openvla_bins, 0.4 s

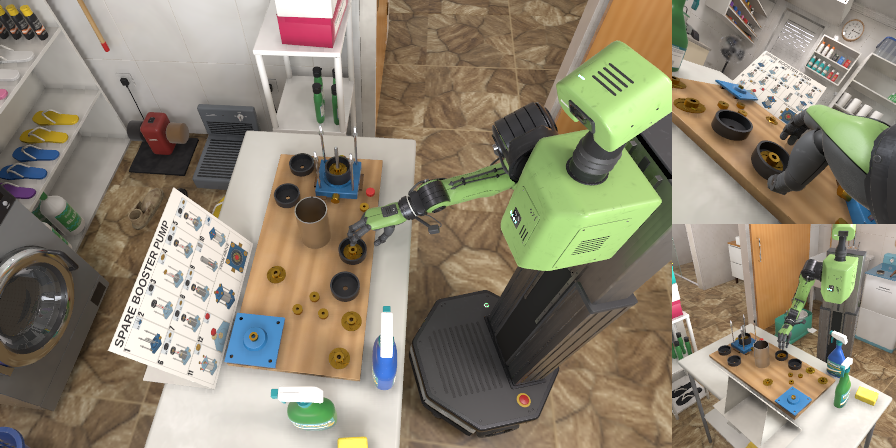R 83 47 1268, -38 61 70, -91 -11 -40, 59, tips 15 12 125, 24 87 126, 7 86 125, -10 41 66. Base. Camera 1169, -7 -54 -84

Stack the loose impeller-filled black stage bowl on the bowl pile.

128 128 128 128 128 128 73 128 136 128 128 117 128 128 116 128 128 128 128 128 128 128
